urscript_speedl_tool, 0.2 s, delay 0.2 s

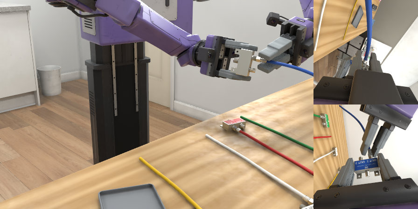R 193 175 770, 52 -4 -86, 18 -97 15, 54. L 228 164 738, -77 30 -57, -11 -93 -34, 21. Camera 362, 0 33 94, 100 1 0

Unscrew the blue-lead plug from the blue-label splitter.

speedl(in_tool([0.017, 0.026, -0.009, 0.97, -0.01, 1.67]), a=5) # right
rq_move(135) # right
speedl(in_tool([0.001, 0.000, 0.002, -0.65, 0.01, 0.24]), a=5) # left
rq_move(199) # left
